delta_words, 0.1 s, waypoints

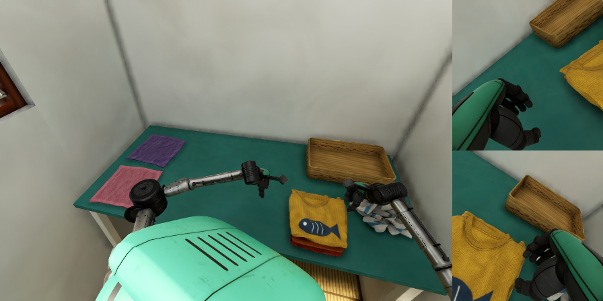R 436 706 541, -14 99 3, 30 1 95, 36, tips 15 21 124, 21 73 125, 4 73 125, -12 73 122, -27 75 109. L 126 708 619, 9 100 -1, -35 2 -94, 37, tips 15 -21 124, 21 -72 125, 4 -73 125, -13 -73 122, -27 -75 110. Base. Camera 1651, -2 62 78, 100 4 0

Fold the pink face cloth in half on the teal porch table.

R left 103 up 3 away 11 tipaway 1 cw 1 tipleft 1 open 1t500500500i500500500m500500500r500500500l500500500 L left 73 up 3 away 35 tipaway 1 cw 9 tipleft 2 close 1t500500500i500500500m500500500r500500500l500500500 B500501500
